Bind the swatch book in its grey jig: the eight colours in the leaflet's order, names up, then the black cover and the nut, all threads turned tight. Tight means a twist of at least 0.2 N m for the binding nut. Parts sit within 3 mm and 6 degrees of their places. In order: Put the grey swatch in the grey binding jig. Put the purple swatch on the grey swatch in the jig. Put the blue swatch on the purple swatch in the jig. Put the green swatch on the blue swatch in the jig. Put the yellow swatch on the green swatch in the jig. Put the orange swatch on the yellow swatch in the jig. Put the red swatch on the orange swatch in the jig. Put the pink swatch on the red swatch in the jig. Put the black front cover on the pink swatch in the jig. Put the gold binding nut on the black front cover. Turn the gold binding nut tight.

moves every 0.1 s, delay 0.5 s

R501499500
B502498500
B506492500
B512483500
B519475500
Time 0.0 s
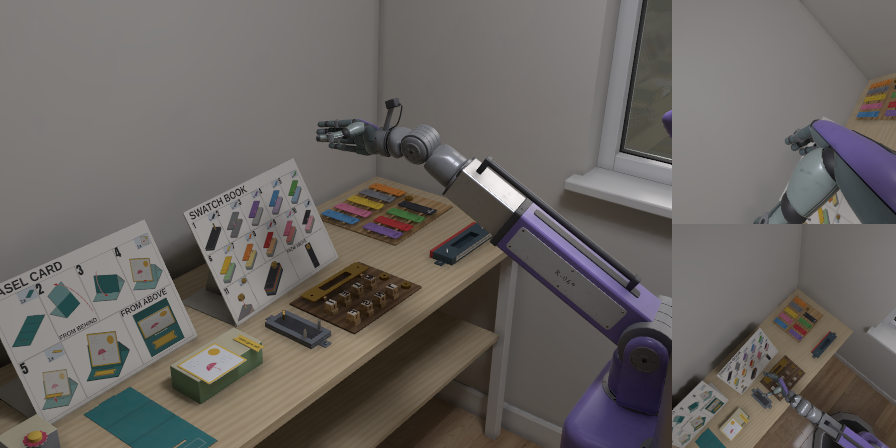C527 R492665688400505497498515599093t515490622i521603619m504605623r487605619l472601598e562674651

B525468500
B530461500
R501500502 B533456500
B537451500
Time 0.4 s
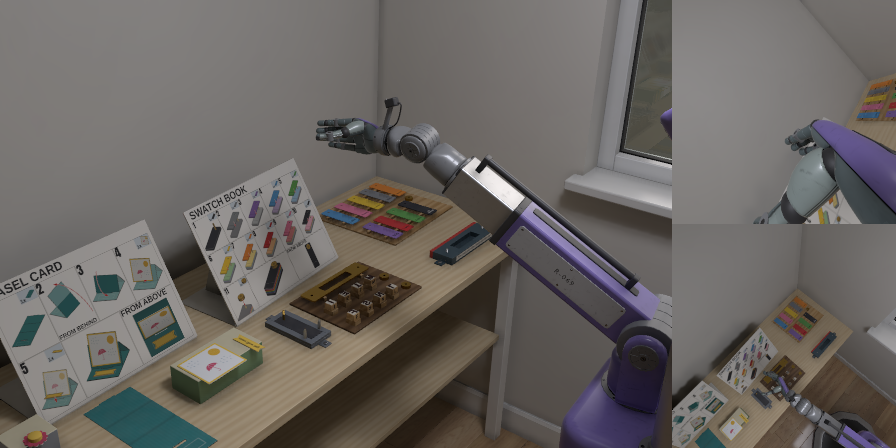C527 R492664691400505497498514599093t515490622i521603619m504605623r487605619l472601598e562674653

B539448500
B540446500
B541446500
B540447500
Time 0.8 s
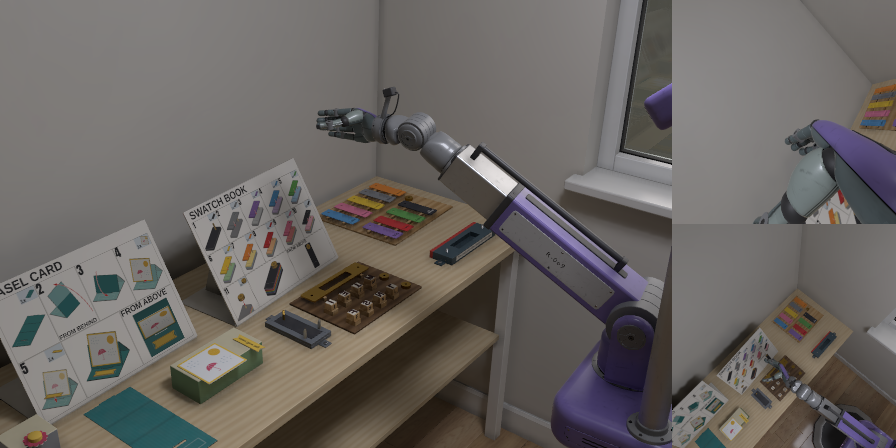C527 R492664710400505497498515599093t515490622i521603619m504605623r487605619l472601598e561674670

B538450499
B536453499
B531459500
B527465500
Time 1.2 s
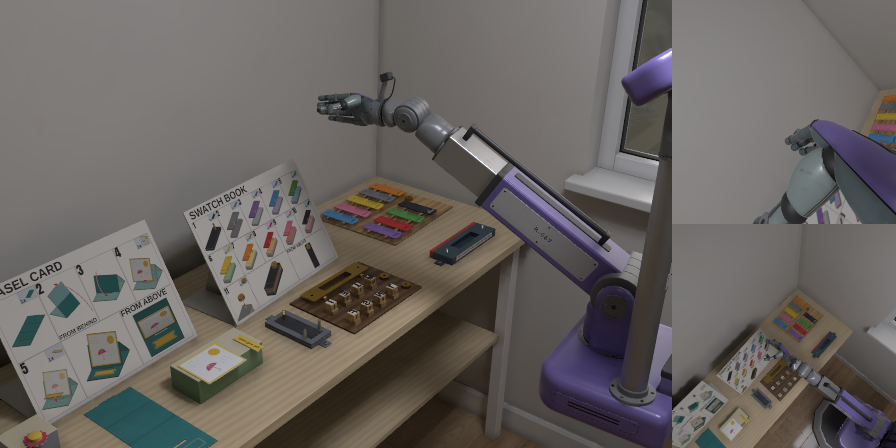C527 R491665739400505497498515599093t515490622i521603619m504605623r487605619l472601598e561674698

B521472500
B516479500
B509488500
hold
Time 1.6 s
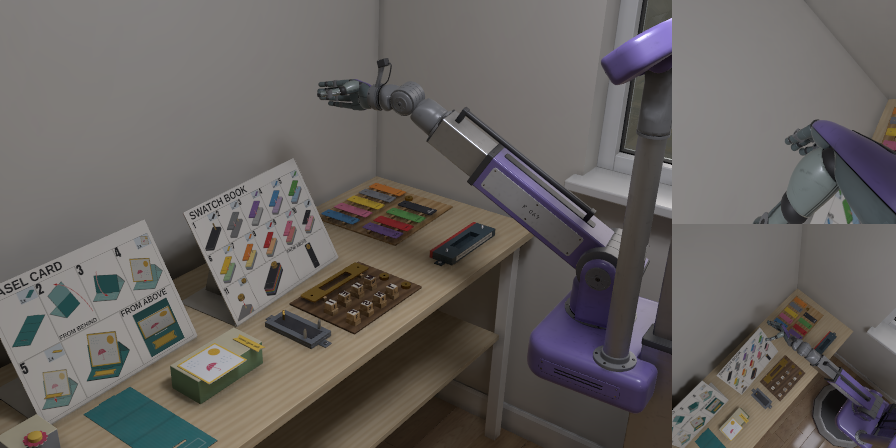C527 R491665763400505497498515599093t515490622i521603619m504605623r487605619l472601598e561674726

hold
hold
hold
hold
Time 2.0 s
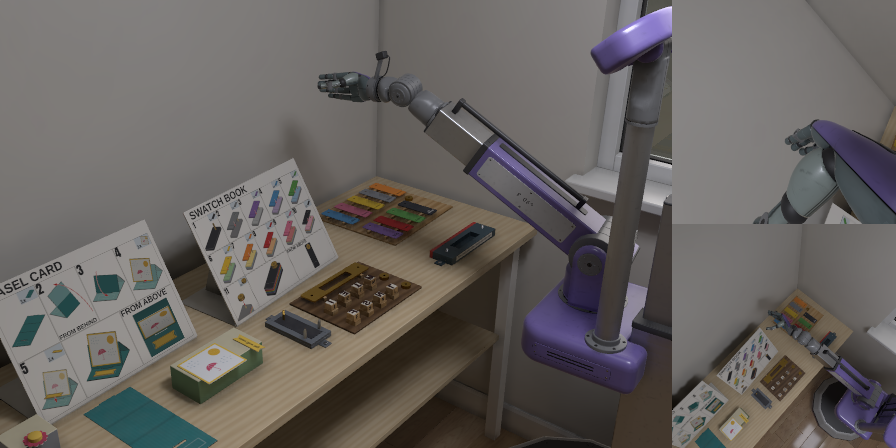C527 R491665780400505497498515599093t515490622i521603619m504605623r487605619l472601598e561674742

hold
Ri500501500
Rt500495499i500507497m500503498r500501500
Rt500485495i500516491m500512493r500507496l500503498
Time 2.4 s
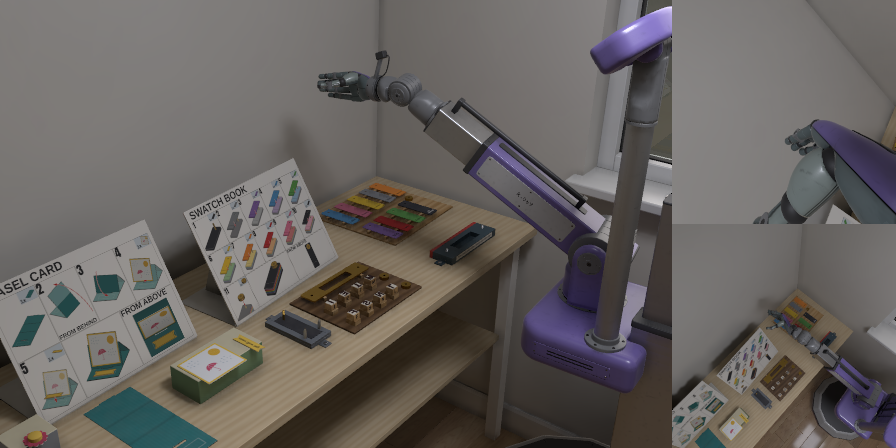C527 R491665780400505497498515599093t515490622i521603619m504605623r487605619l472601598e561674743

Rt500478489i500520486m500520487r500516491l499509494
Rt501479485i500517486m500519486r500519486l498516486
Rt499487489i500511488m500511491r500518484l498516485
Rt500493492i500506493m500508492l498513485
Rr500506493l498507491
Rt500499498
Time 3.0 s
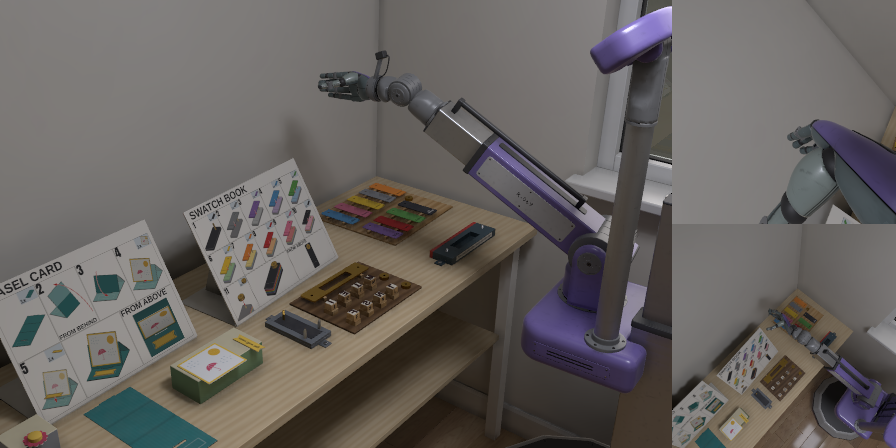C527 R491665780400505497498515599093t515480619i521615614m504613618r487610618l472603597e561674743

R501501501500500499500t500502500i500497503m500496503r500496503l501497504
R501505505502500497500t500506503i500493506m500492507r500492507l502493509
R502512511504500494500t500508506i500490508m500489509r500490509l503491510
R503523520507500488500t500507507i500495505m500496504r500492508l501497504
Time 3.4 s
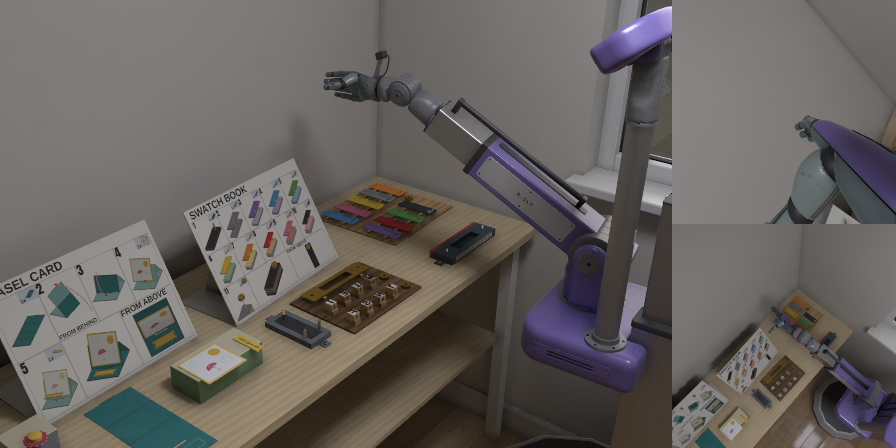C527 R491665780400505497498515599093t515463606i521630600m504630605r487631601l469622579e561674743

R505533528509500483500i500496504m500496504r500496503l501497503
R507542535512498478500i500496503m500497503r500497502
R509549539513497475500t500504502i500498501m501500500
R512551540513496474500t500508504i500495502m500498500
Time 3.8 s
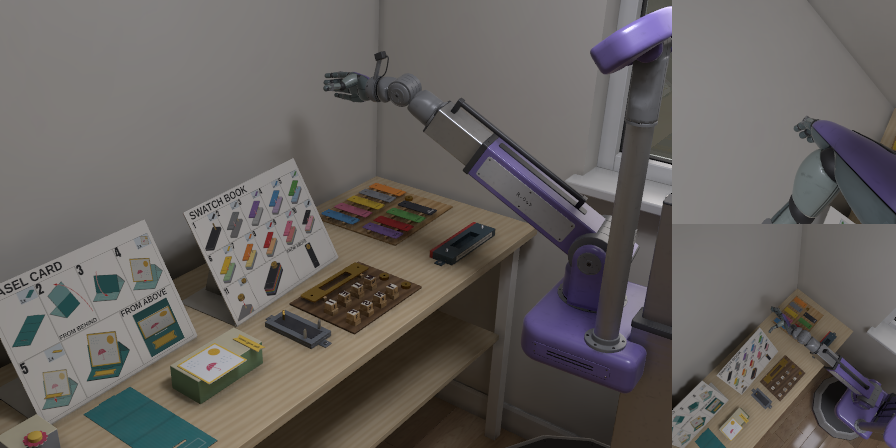C527 R491666781400508497498513599093t515467608i521625604m504626608r487626605l470619584e560674744

R514551541512495474500t500500501i500499501m500499501
R516550541511493474500t500501501m500499500
R517549541510492475500t500506503i500497502m500497501
R518549541510491475500t500499499i500501500m500500501
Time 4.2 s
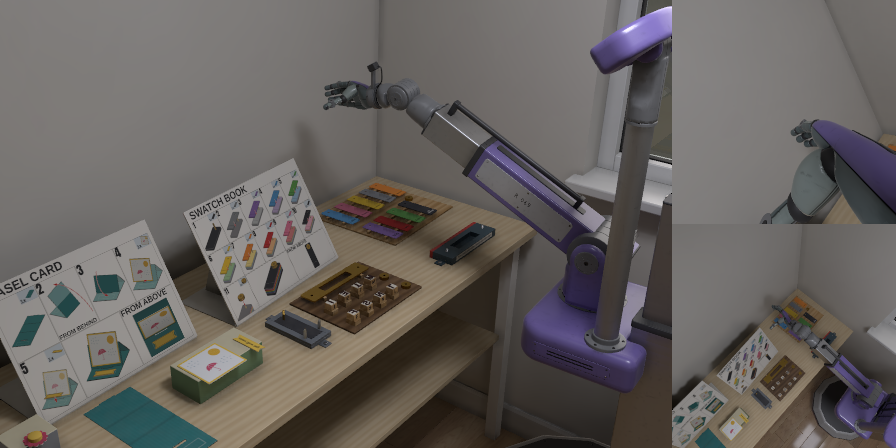C527 R493682793406533498498499600093t515473614i521619609m504620614r487620610l471614588e560679752

R519548541509489475500
R520547542508488476500i500502499m500501500
R521546543508487477500
R523546544507485478500
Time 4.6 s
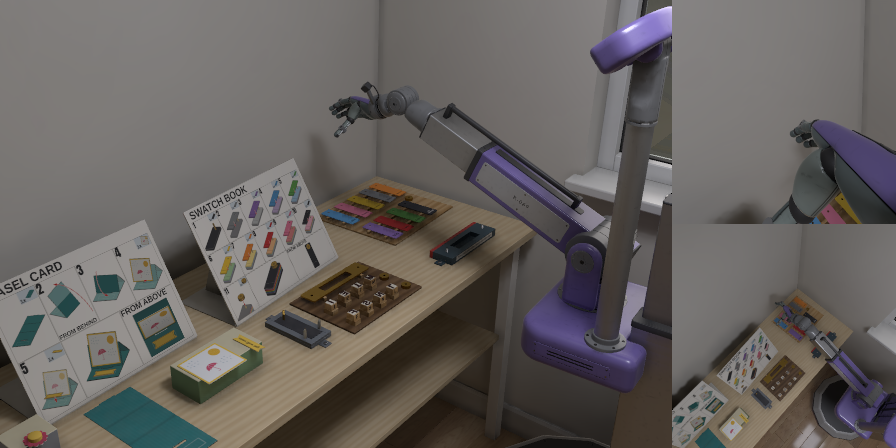C527 R499705810424565499486486598093t515477617i521617610m504619613r487619611l471614588e561687767

R524544544506484478500
R525543545506483480500
R526543545505483481500
R527542544504482483500
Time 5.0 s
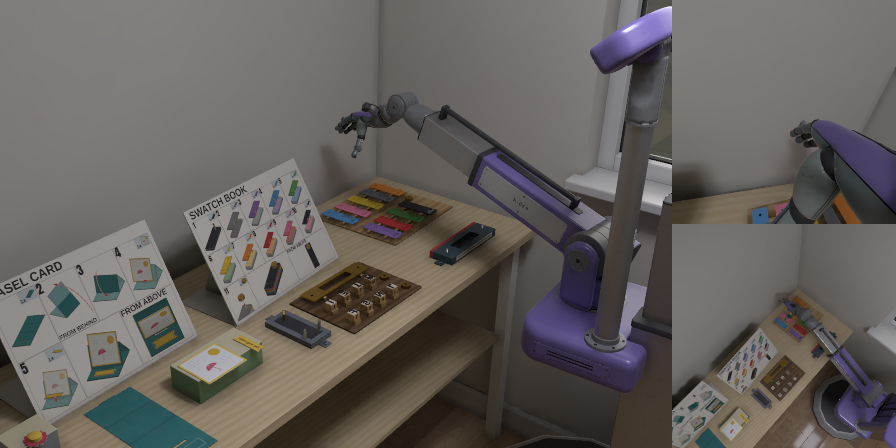C527 R507726827450587498465483592093t515476616i521618610m504619614r487619611l471614588e561695784

R526539541503482484500
R523532534502485488500
R518525526502489492500
R510518513501494496500
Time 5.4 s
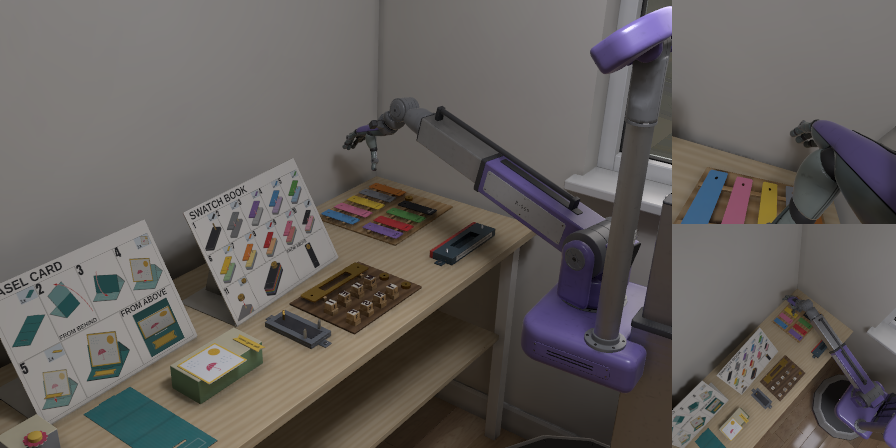C527 R518745845478598497441489580093t515475615i521618610m504619614r487619611l471614588e563703804

R504511504501498498500
R501506499
hold
R500500499
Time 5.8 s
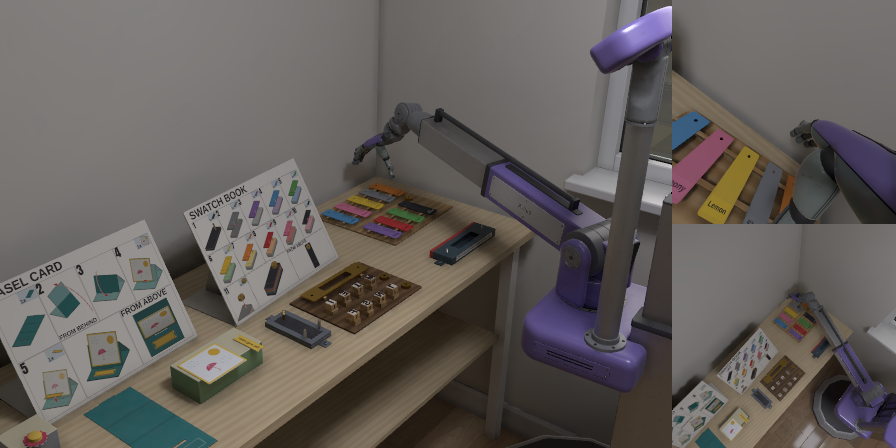C527 R528760861499600498423501563093t515475615i521618610m504619614r487619611l471614588e566712824

hold
hold
hold
hold
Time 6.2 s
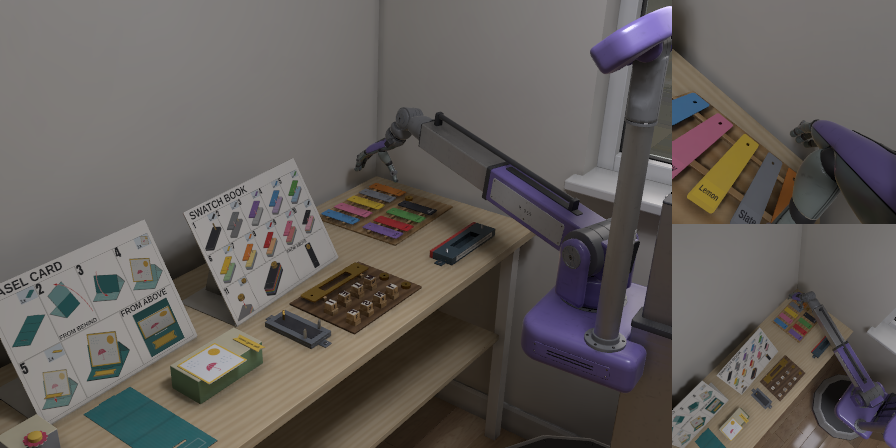C527 R530765863502600498421502561093t515475615i521618610m504619614r487619611l471614588e567717829

R501498499
R502497499
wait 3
R500504499
R500510499
R501521499
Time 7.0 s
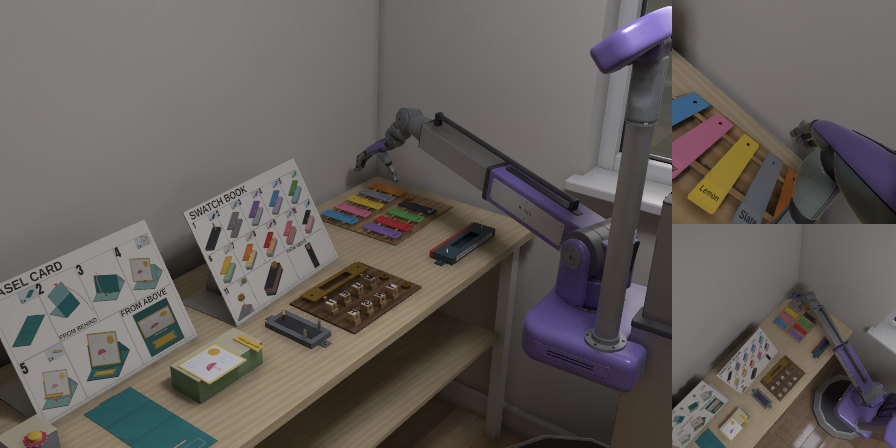C527 R530765863502600499421502561093t515475615i521618610m504619614r487619611l471614588e567717828

R501528500
R501530500
R500526500
R501520499
R501514499
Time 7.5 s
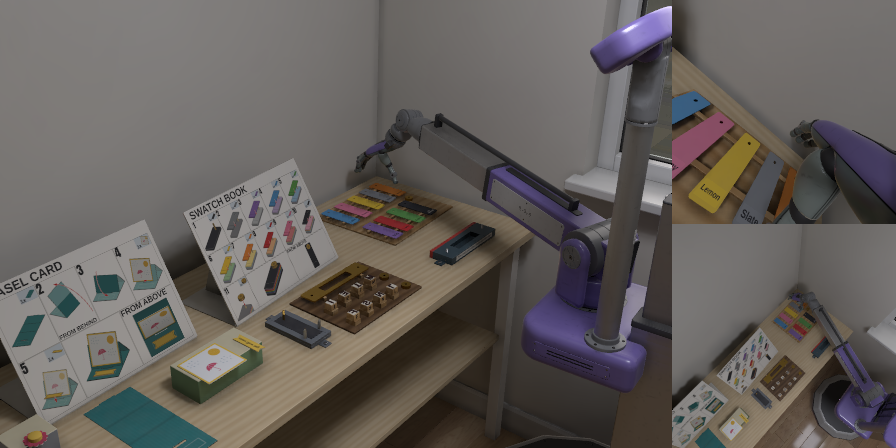C527 R530767863502600499421502561093t515475615i521618610m504619614r487619611l471614588e567719828

R501507499
hold
hold
Rt500504501i500495503m500497502r500497502l500498502
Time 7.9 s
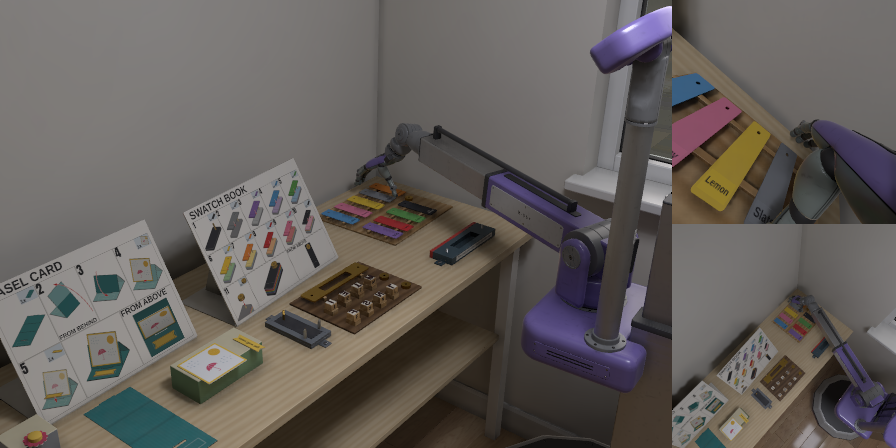C527 R530779863502600498421502561093t515475615i521618610m504619614r487619611l471614588e567729828

Rt500505502i500494504m500495504r500496503l500497503
Rt500505502i500494504r500496503l500496503
Rt500504501i500495503m500495503r500496503l500496504
Rt499500500i500499500m500494503r500495503l500495504
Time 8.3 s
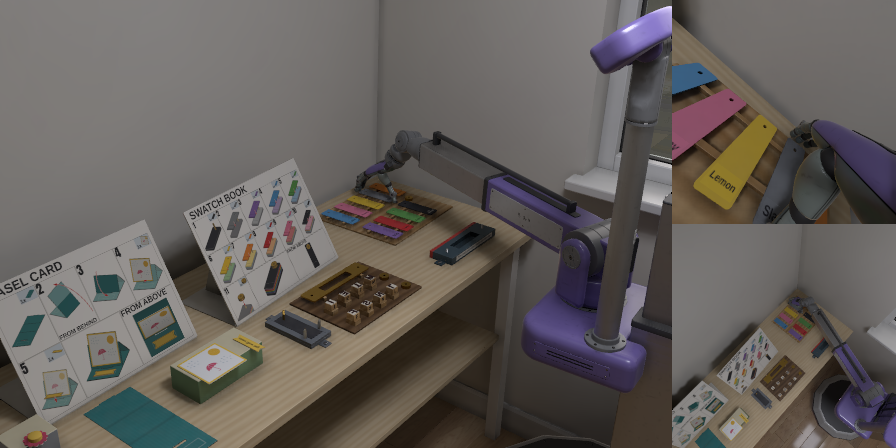C527 R530783863502600499421502561093t515475615i521618610m504619614r487619611l471614588e567732828

Rt500497499m500494503r500495503l500495504
Rt500502501i500497502m500500499r500494504l501494504
Rt500507502i500496502m500501499r500499500
Rr500497501
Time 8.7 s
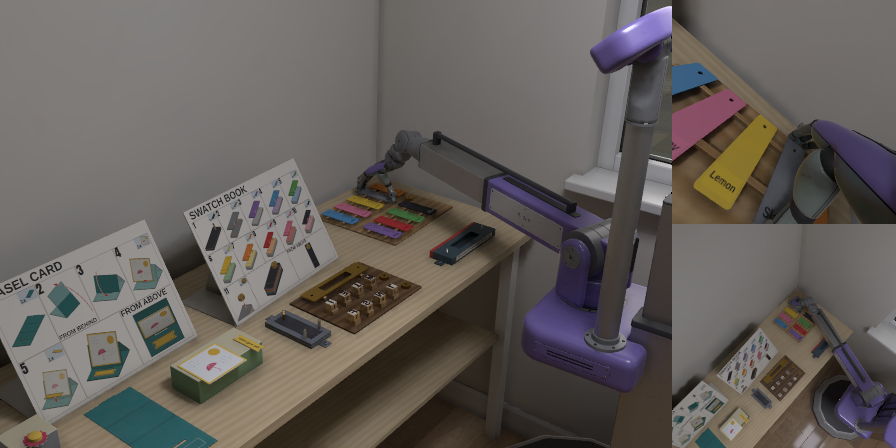C527 R530783863502600499421502561093t515480617i521612614m504614618r488615614l471610592e567732828

Ri500495502m500497501r500495502l500499501
Rt498504501r500493503
Rr500495502
Rm500496501r501494502
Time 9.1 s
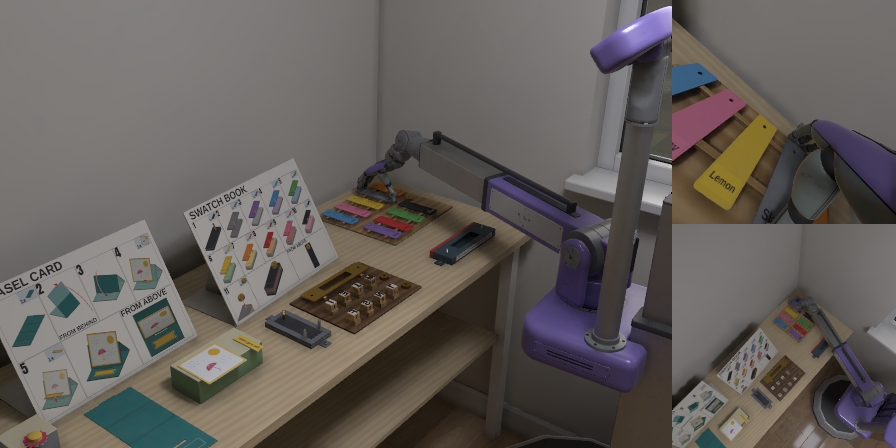C527 R530783863502600499421502561093t516479617i521611615m504612619r487611617l472604597e567732828

R501498500
R501490500t497504501r501496502
R501480499r500497501
R500465495
R500454488r500495502
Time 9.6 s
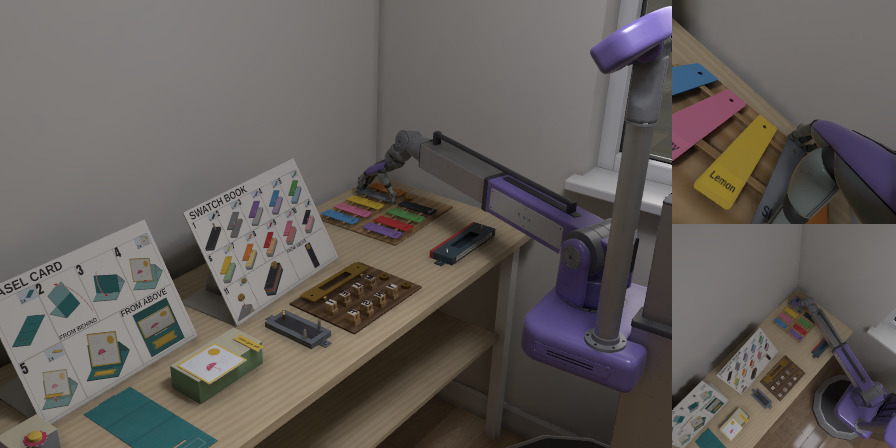C527 R530783863502600499421502561093t516481618i521612615m504612619r487612617l472602598e567732828

R500461471r501497501
R500475455
R500486445
R499491442
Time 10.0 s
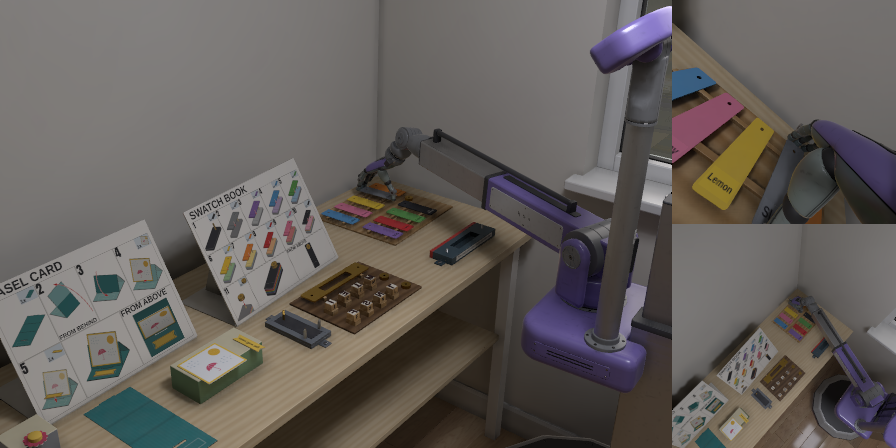C527 R530779863502600499421502561093t516481618i521611615m504612619r488612617l472602598e567729828

R498493442499500499500r500498501
R497494442
R496495443
R495495443
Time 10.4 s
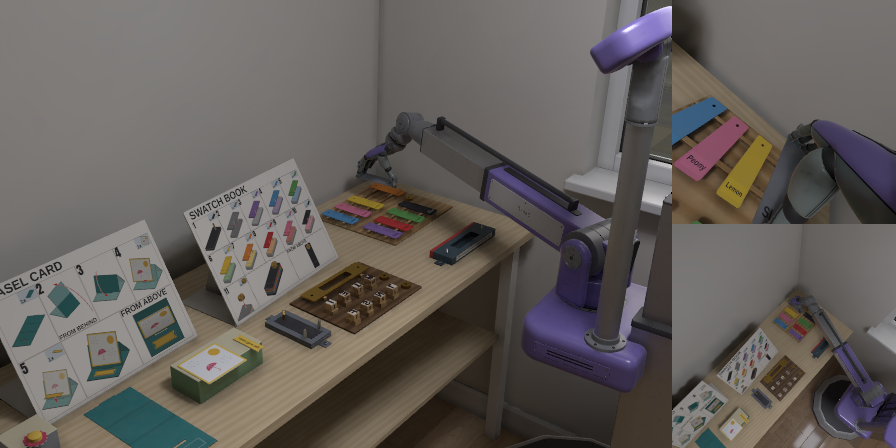C527 R530765852502600499421502561093t515481618i521611615m504612619r488612616l472602598e567717818

R493495443499500499500
R492495443498500499500
R491496443
R491497443
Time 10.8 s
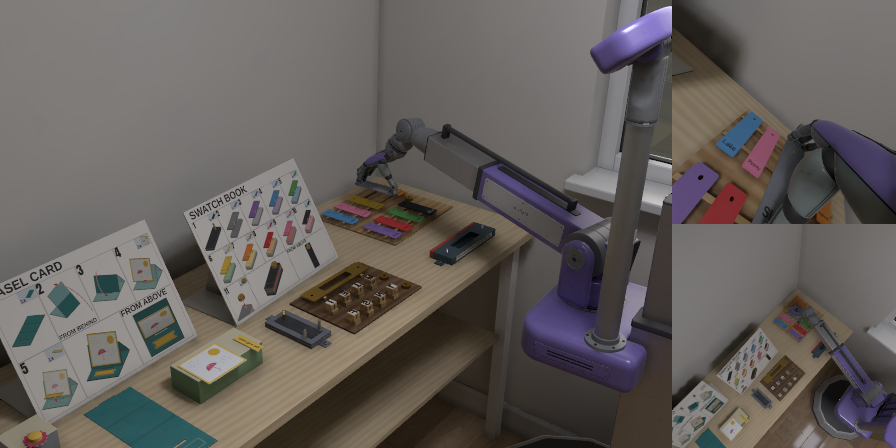C527 R529762829502600499421503561093t515481618i521611615m504612619r488612616l472602598e567715796

R490498444499500499500
R488498445
R487498444499501499500
R487498444
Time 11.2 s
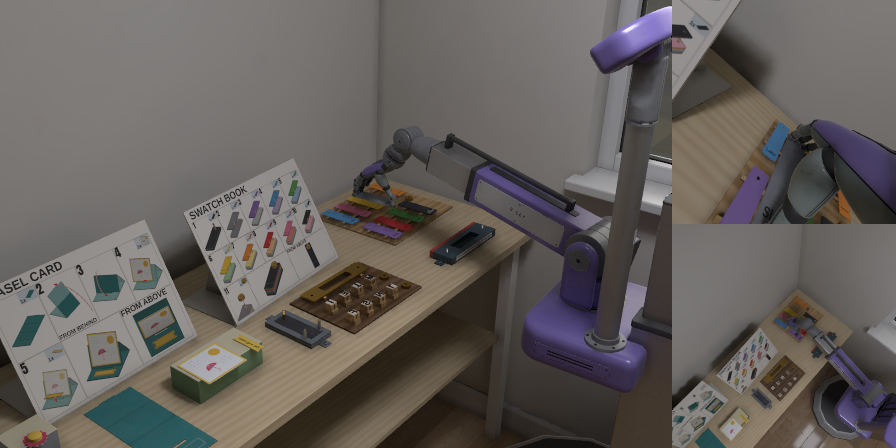C527 R525760805503600498421504561093t515481618i521611615m504612619r488612616l472602598e566714775

R485499445
R484500445498500500500
R483500446498500499500
R483500445
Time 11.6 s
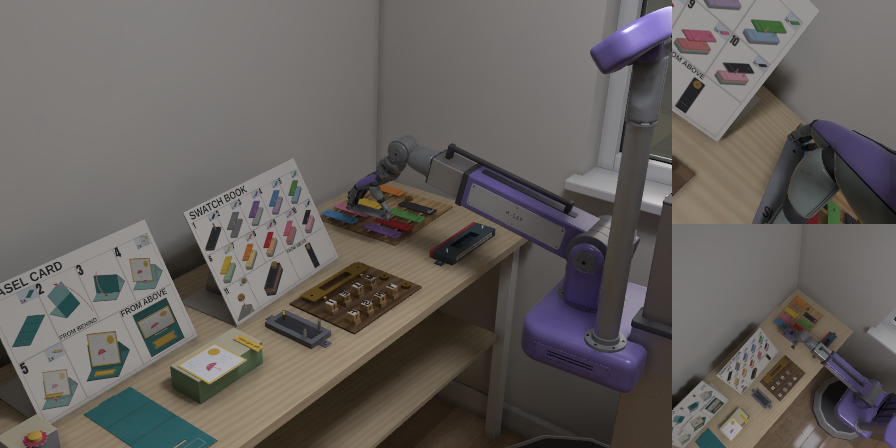C527 R521759782504600497421505561093t515481618i521611615m504612619r488612616l472602598e563713755

R481501445t499503500r500497501
R481502447499500500500
R480502447498500499500
R479502447t497502501m501495502r500498501
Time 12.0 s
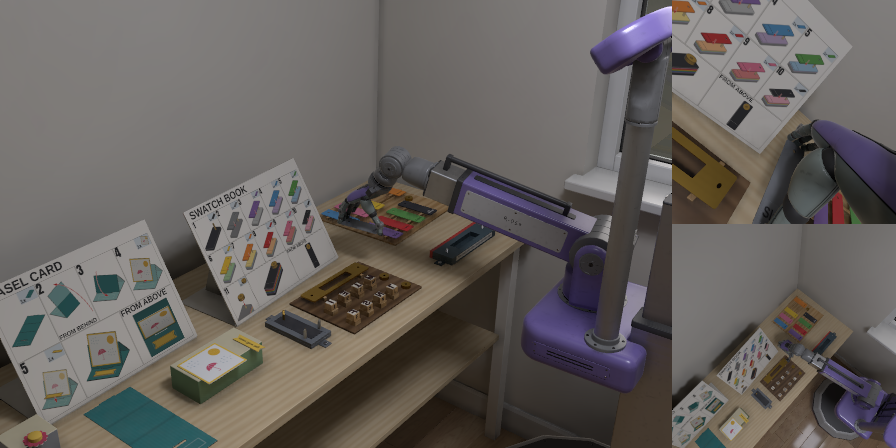C527 R514759760505600497422506562093t515481618i521611615m504612619r488612616l472602598e558713736

R478502447
R477502448499500500500i500499500
R477503449
R476503449499501500500
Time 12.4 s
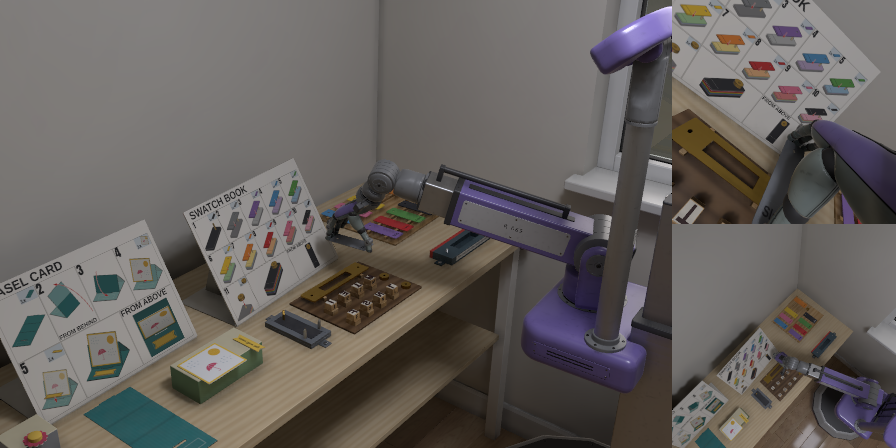C527 R506760737506600496422507562093t516482618i521611615m504612619r488613616l472602598e551713718

R475504449t500504501i500501500r500497501
R474504450499500500500
R473505450
R474505451i500499500m500495501r500499501
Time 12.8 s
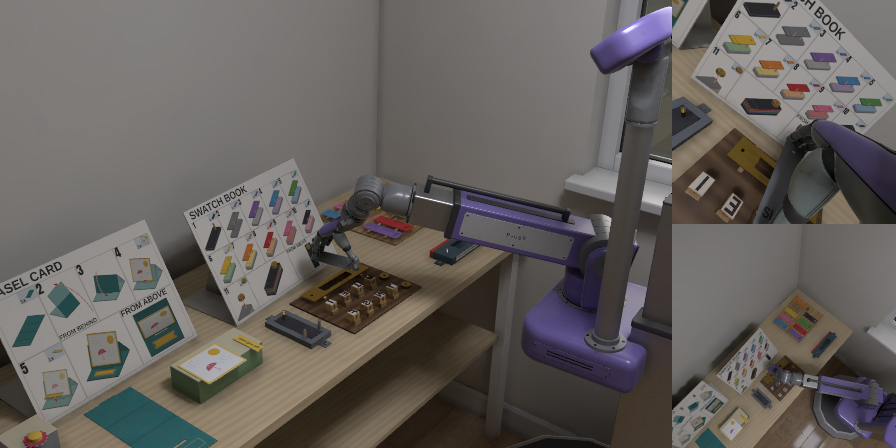C527 R497761715507600495422509562093t514481618i521607616m504612620r487613616l472602598e542714701

R477508459499500500500
R483510468r500497501
R490512482r501495502
R497510493
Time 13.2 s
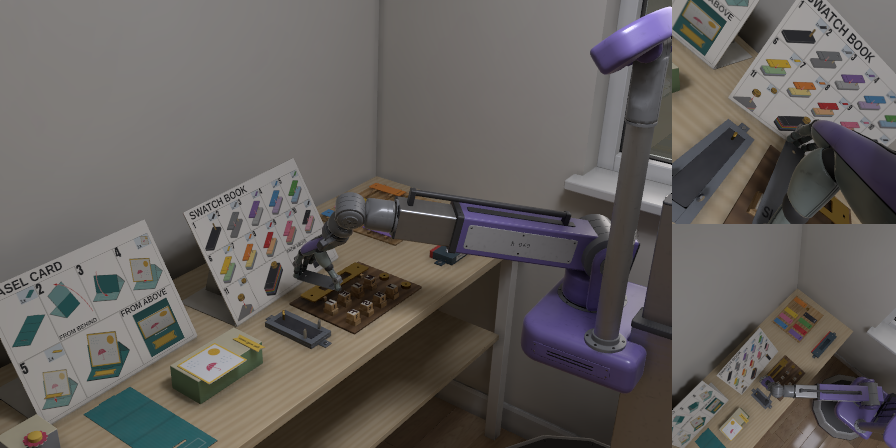C527 R486763695508600495423509563093t515481618i521608616m504612620r487612616l472602598e531715684

R501506500r500498501
hold
Rr500497501
hold
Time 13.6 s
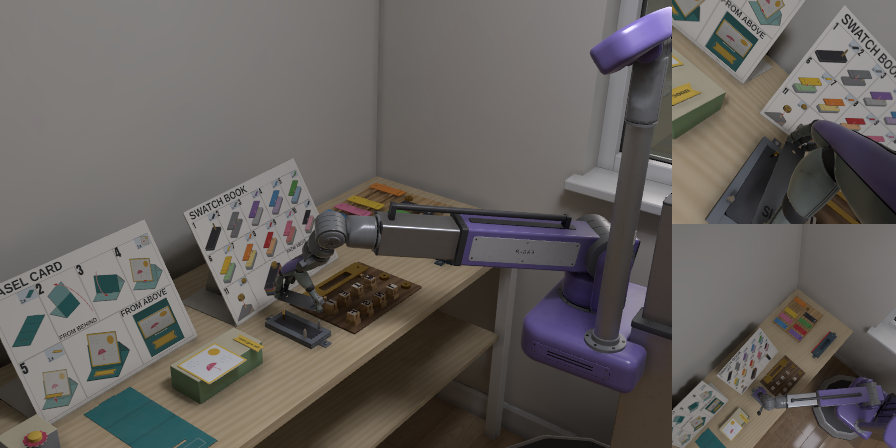C527 R476767677508599494423510563093t515481618i521608616m504612619r487613616l472602598e520717670

hold
hold
R501499501
R501499502
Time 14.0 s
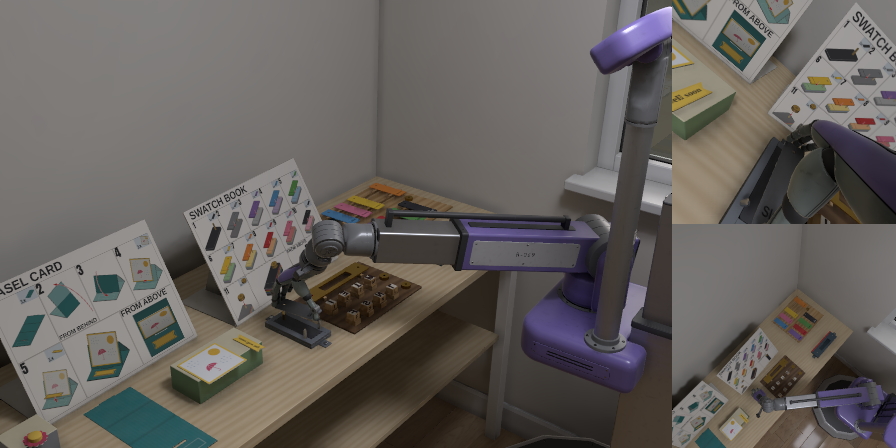C527 R475770675508599494423510563093t516481618i521608616m504612619r487612616l472602598e520720668

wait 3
R501503504495500508500
R501506507491500514500
R502507506493500511500
R501506502497500505500
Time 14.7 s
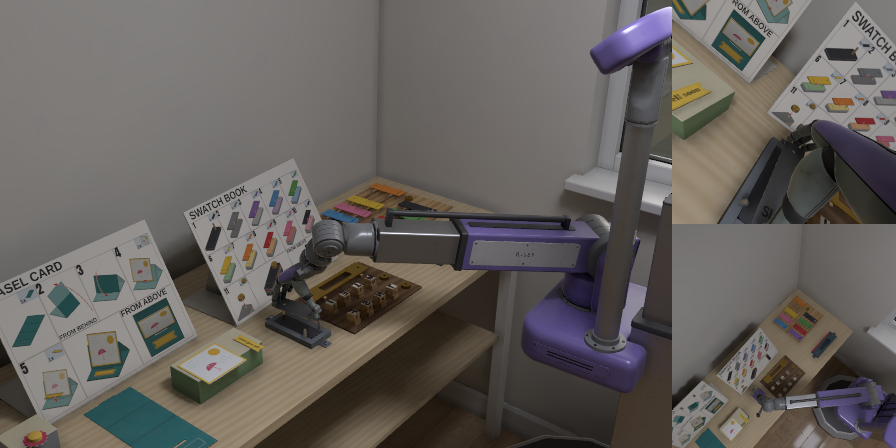C527 R475770676508599494423510563093t516481618i521608616m504612619r487612616l472602598e520720669

R500506501t498503500i499500500r501498501
R501505501
R501505501
R501505500
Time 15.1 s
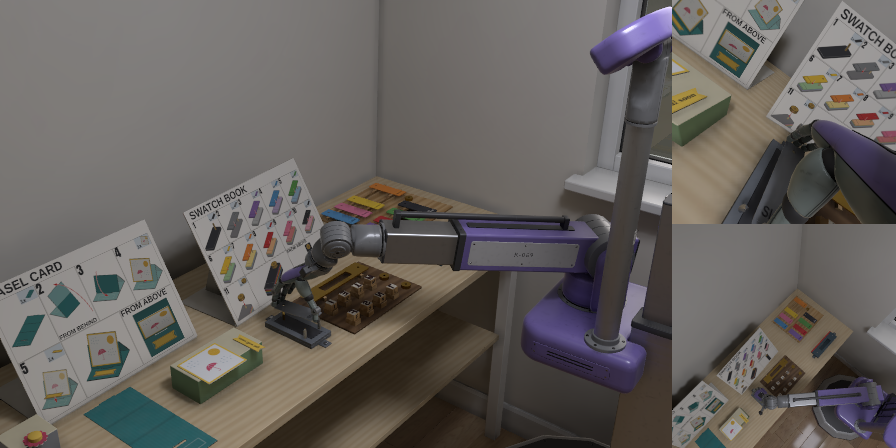C527 R475772677497599486422506562093t516481618i521608616m504612619r487612616l472602598e524723672

R501504500t497502500r500496502
hold
hold
Rr500493503
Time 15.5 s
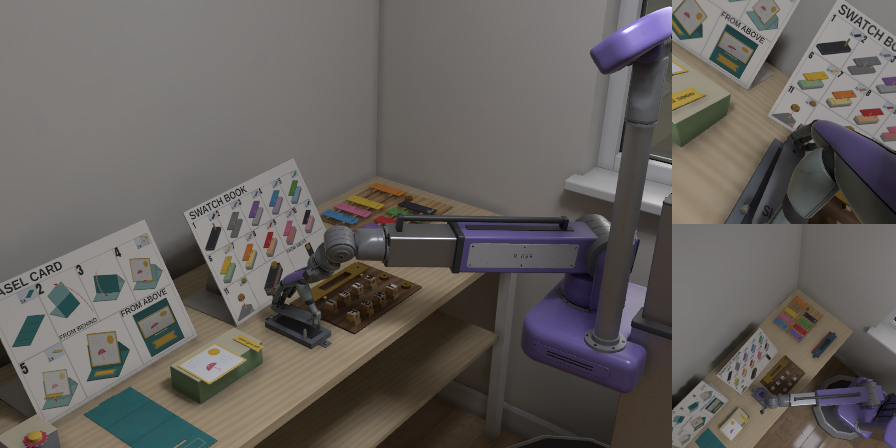C527 R474774677495599485422505562093t516482618i521608616m504612619r488613616l472602598e526726674

R501503501
hold
hold
R500503500
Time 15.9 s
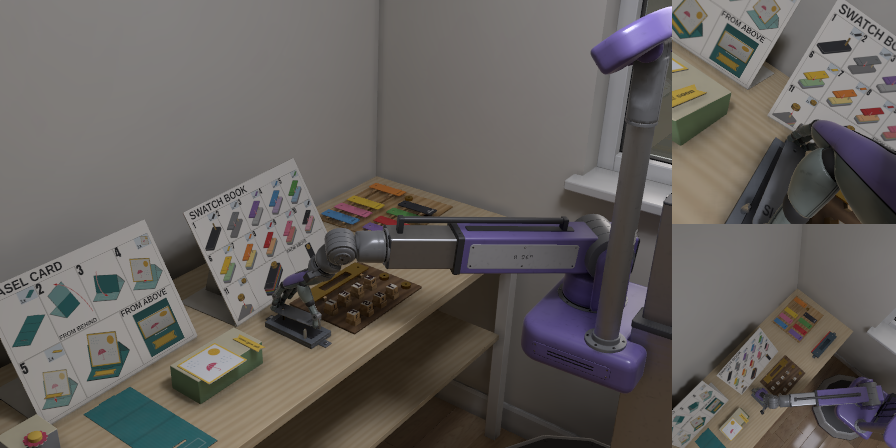C527 R475775677494599486422504562093t515482618i521609615m504613619r488614615l472602598e527727673

hold
R501501500
R501498500
R501496500
R501494499
R501495499
hold
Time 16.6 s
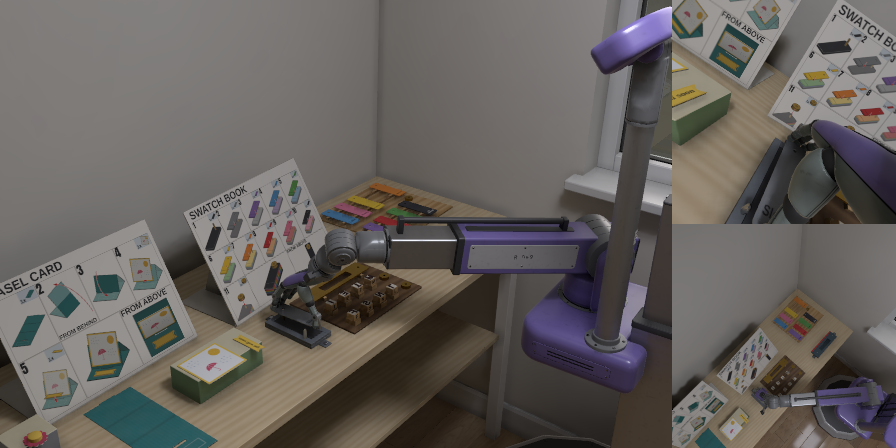C527 R474775677493599487422503562093t516482618i521610615m504613619r488613616l472602598e527727673

hold
hold
hold
hold
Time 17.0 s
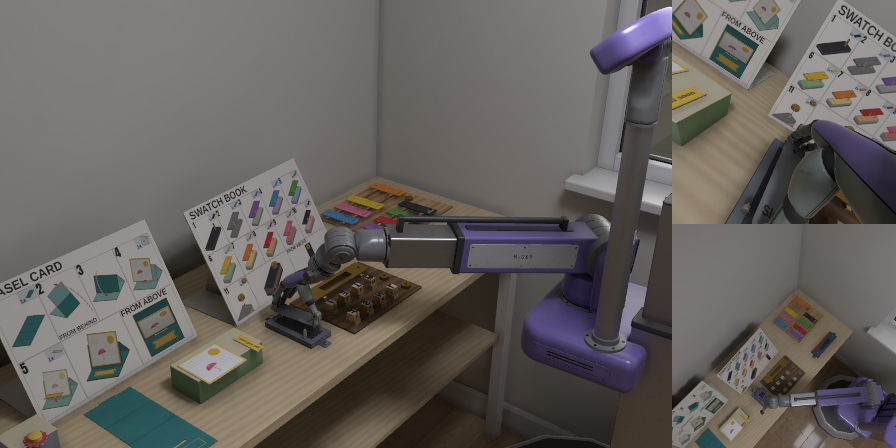C527 R475774677494599486422504562093t516482618i521609616m504613619r487613616l472602598e527726673

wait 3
R501499499
Rt496502500i501500500r500495502
hold
R501501500
R501503500
R501505500
R500504501
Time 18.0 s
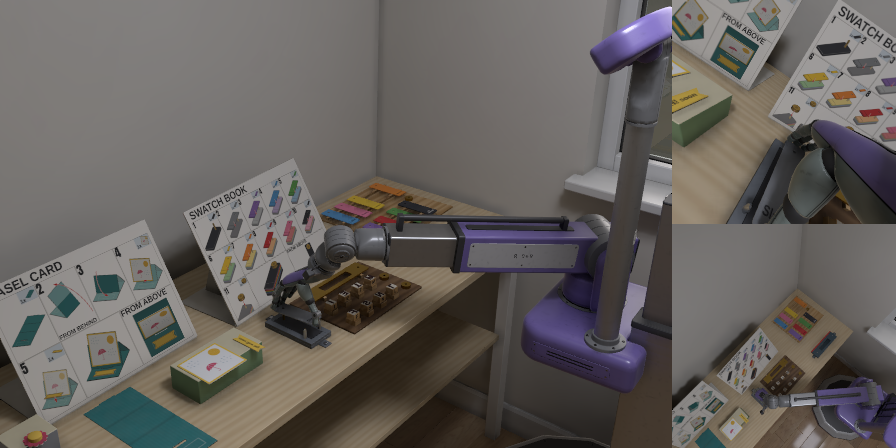C527 R475774676495599485422505562093t515482618i521609616m504613619r487613616l472602598e526725673

R500502501t498502500
R501500501
R501500500
hold
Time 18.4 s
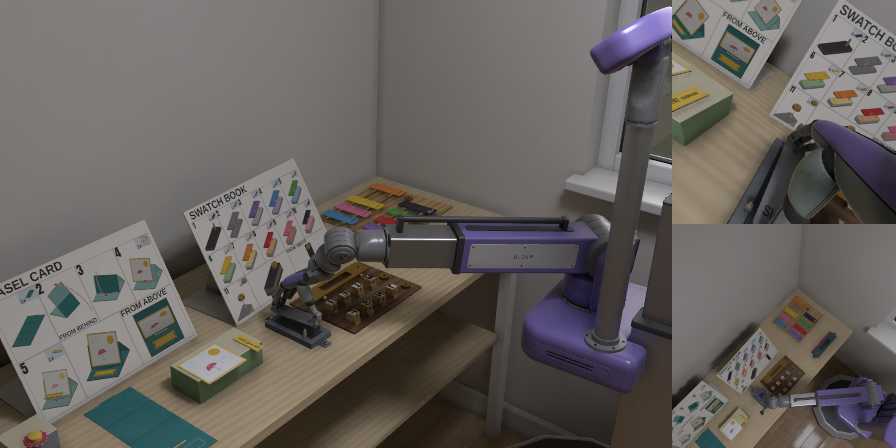C527 R475775676495599485422505562093t515482618i521609615m504613619r487613616l472602598e526726673

hold
hold
R501501500500500501500
R501504500501500502500
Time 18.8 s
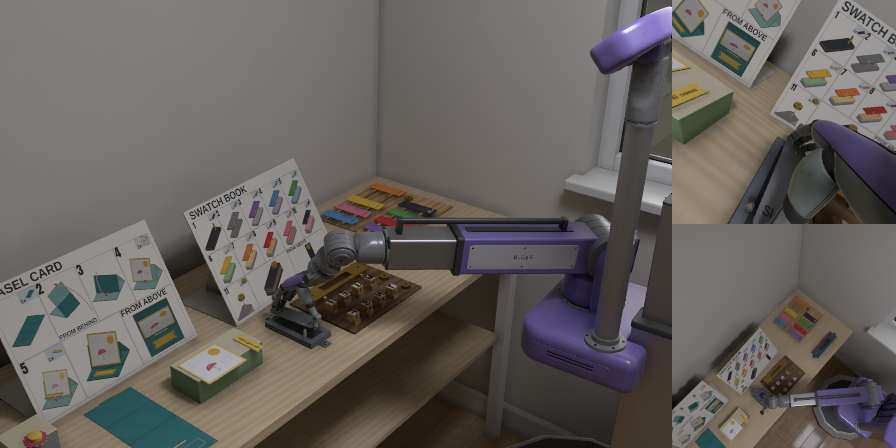C527 R475776676495599485422505562093t515482618i521609615m504613619r487613616l472602598e526727673

R502506500
R502506500501500502500
R501507500502501502500
R501506500t500501501i500499501m500496501r501497501
Ri500499500m500499500r500499500
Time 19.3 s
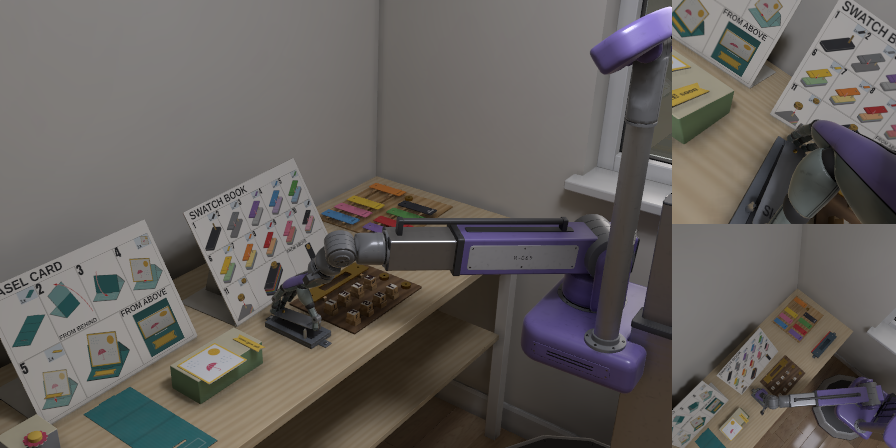C527 R474777676494599486422504562093t515482618i521609615m504613619r487613616l472602598e526728673

R501500500500500501500t500500499i500501500m500501500r500501500
Rt498500499i500502499m500501499r500501500l500501499
Rt499500499i500502499m500501499r500501499
Rt500499499i500502498m500501499r500502498l500502499
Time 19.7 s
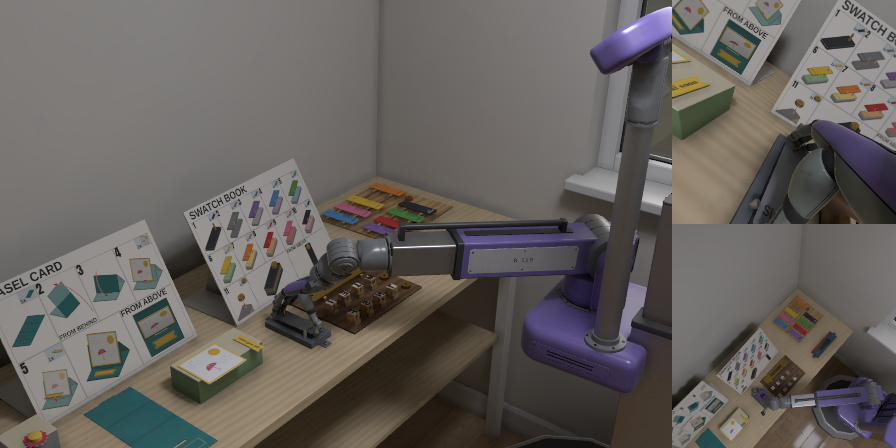C527 R475779676492599488422501563093t515482618i521609615m504613619r487613616l472602598e528731672

Rt501497499i500503498m500503498r500504497l500503498
Rt500494498i500506496m500505496r500506496l501505496
Rr500504496l500509493
Rt500497499r500502498
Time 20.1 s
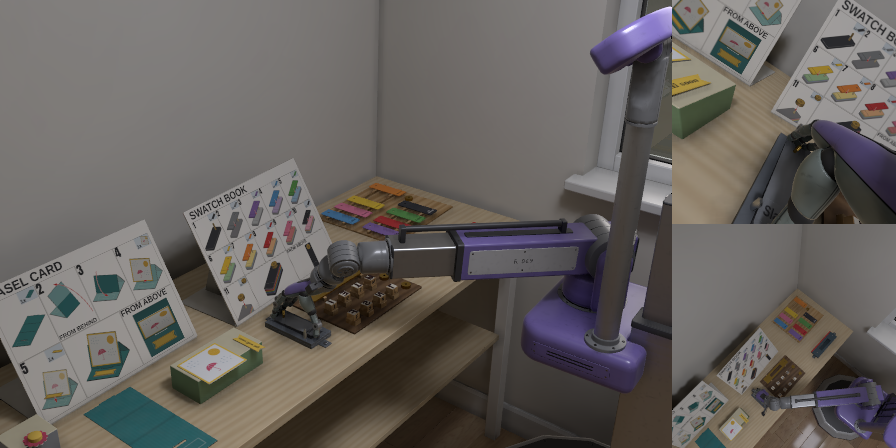C527 R475780676490599488422500563093t514481617i521610615m504614618r487615615l472602598e528732671

Rt500499500l499505496
Rr500499500l499503497
Rm500499500
Rl500501499
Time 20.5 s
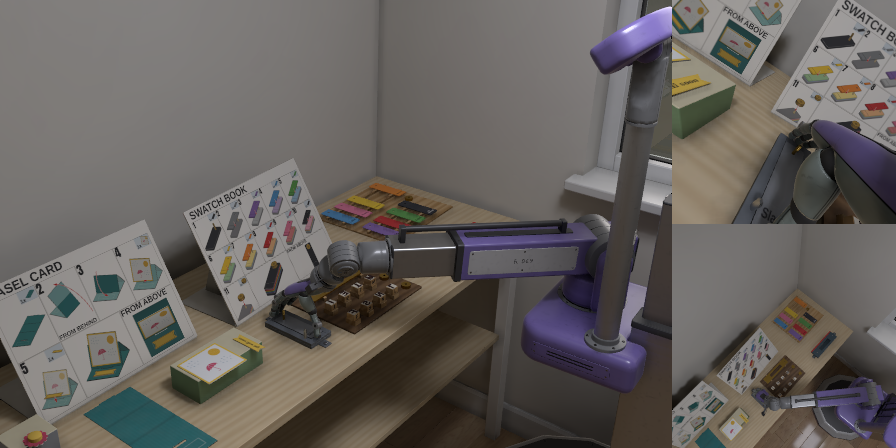C527 R475780676490599488422500563093t515477615i521615612m504618615r487620611l472607595e528732671

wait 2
R501490501
R502480502
R506467509
R511461519
R518468534500500499500
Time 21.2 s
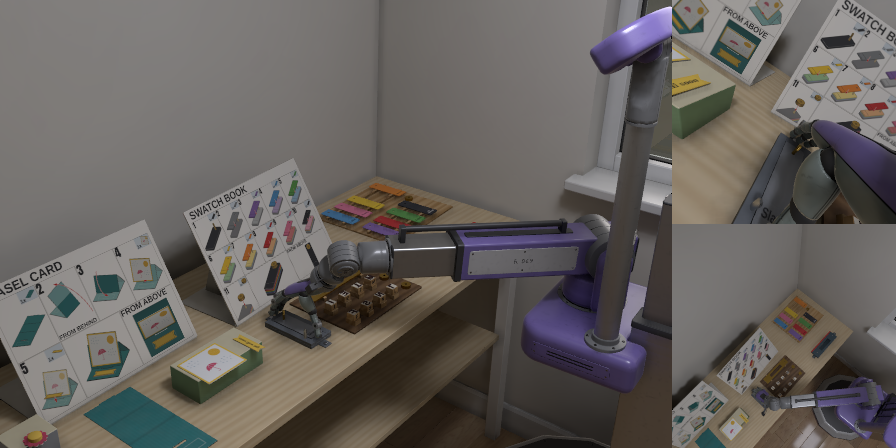C527 R475780676490599488422500563093t515475615i521617611m504619614r487619610l471615588e528732671

R524481545501500499500
R527490550
R528492551501499499500
R527494552501499498500
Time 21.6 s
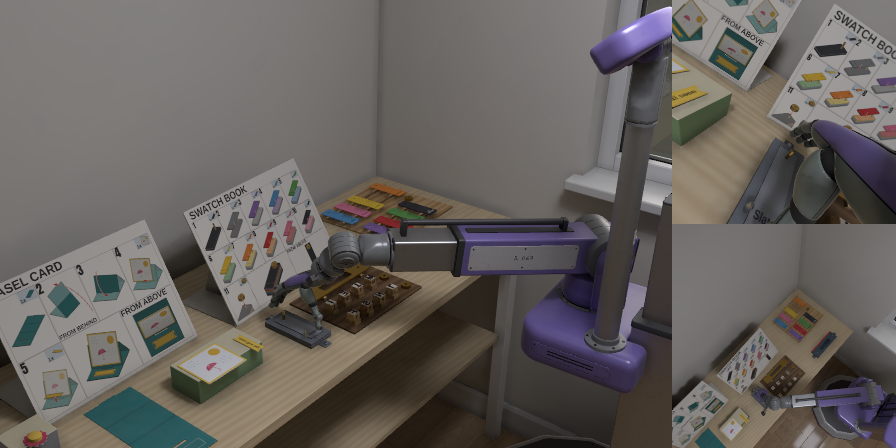C527 R475773677490599488422500563093t515475615i521617611m504619614r487619610l471615588e529726672

R527494552502500498500
R526494553
R526495551502500499500
R526496552502499498500
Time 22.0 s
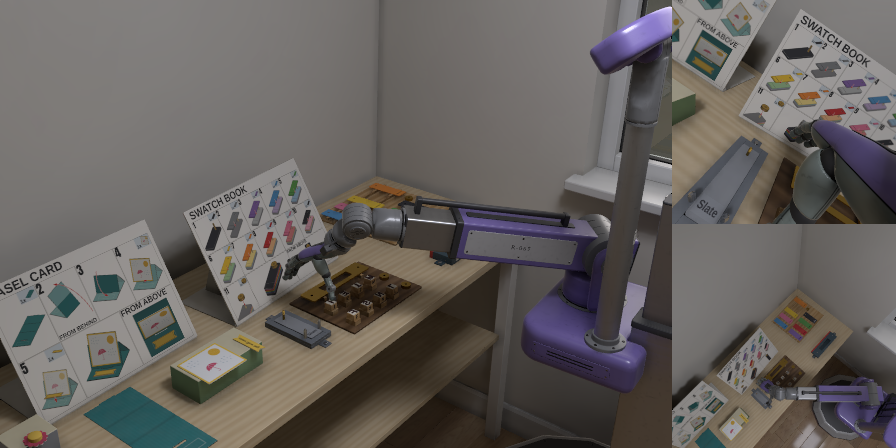C527 R483764691491599489422500563093t515475615i521617611m504619614r487619610l471615588e538719686

R525497552502499498500
R524498553502500498500
R524498553503500498500
R524499554503500498500
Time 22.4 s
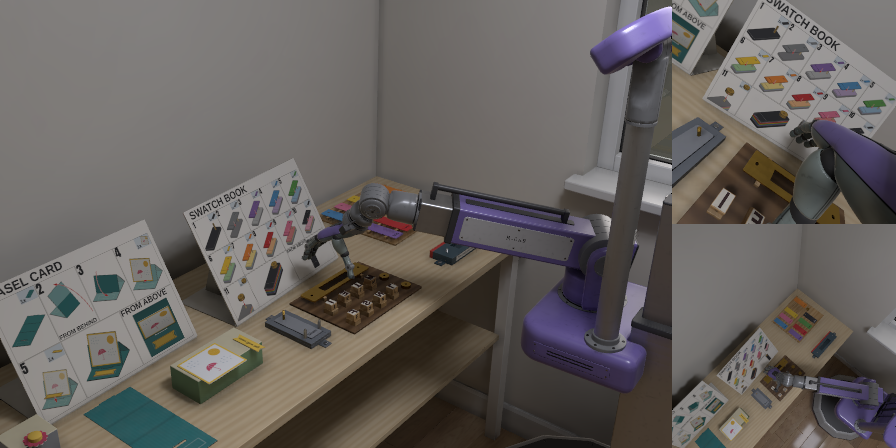C527 R495762714493599490422501562093t515475615i521617611m504619614r487619610l471615588e547717702

R524500553502500498500
R523502553502500498500
R523502554502500498500
R522503554502500498500
